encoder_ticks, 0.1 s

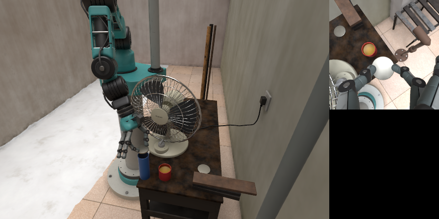R joints -38 56 110 -20 -9 50, 382 410 159, 9 50 -86, 98 -19 0, 27, tips 0 -22 122, 19 84 110, 0 20 123, -19 84 110. Camera 774 761 618, -73 -46 -51, -53 85 -1
1619,2686,3298,1820,1944,2614,27,0,-22,122,19,84,110,0,20,123,-19,84,110

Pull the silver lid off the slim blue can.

1619,2686,3298,1820,1943,2614,12,0,7,108,19,87,107,0,-20,98,-19,87,107
